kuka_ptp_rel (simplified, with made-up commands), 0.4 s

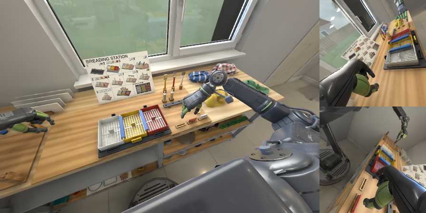R joints 26 70 -23 108 107 -82 -65, 367 -299 912, 1 2 -100, 0 100 2, 44, tips 15 7 124, 15 87 126, 6 43 74, -10 40 65, -21 39 60. L joints 107 78 -114 94 137 -47 -60, 482 335 979, 14 -21 -97, -56 79 -26, 9, tips 15 -30 125, 16 -64 125, 6 -43 74, -10 -40 66, -21 -39 60. Torso joints 406. Base. Camera 95 -27 1372, 62 -23 -75, -35 -94 0

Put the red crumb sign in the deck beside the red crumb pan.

R: PTP_REL {A1 -4.10, A2 1.34, A3 0.58, A4 -7.10, A5 1.36, A6 -0.19, A7 -9.52}
R: GRIP(44.0)
L: GRIP(8.8)
